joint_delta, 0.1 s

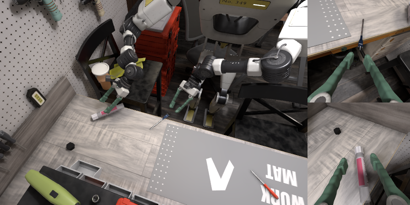R joints 51 49 -27 100 -34 -79 -74, 654 -556 87, 54 -54 -65, -71 -70 0, 66. L joints 102 -13 -116 87 -41 -58 -35, 514 -197 21, 64 -36 -68, -50 -87 0, 30. Torso joints 441. Camera 1091 -109 896, -54 -20 -82, -32 95 -2

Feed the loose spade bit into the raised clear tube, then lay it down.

R503502494498504502501500 L502501499499504503498500
